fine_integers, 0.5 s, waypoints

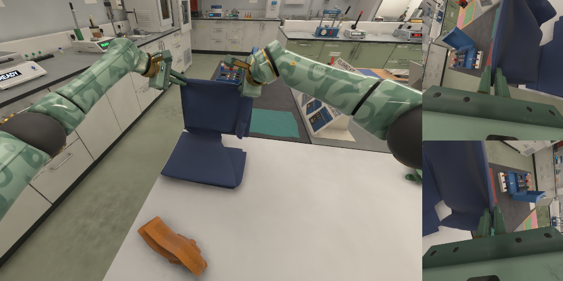R 756 9 1105, 75 28 -59, 62 -1 78, 7. L 764 226 1106, 65 -52 -55, -62 4 -78, 9. Base. Head 10 40. Camera 166 15 1344, 75 13 -64, 17 -99 0
75596,871,110497,16385,18586,11095,705,76396,22649,110566,-15142,20676,-13386,872,0,0,0,1730,6994

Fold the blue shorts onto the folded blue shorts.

77343,788,107688,15934,18308,11340,417,78089,22569,107707,-14719,20350,-13677,558,2,-13,-2,1729,6998
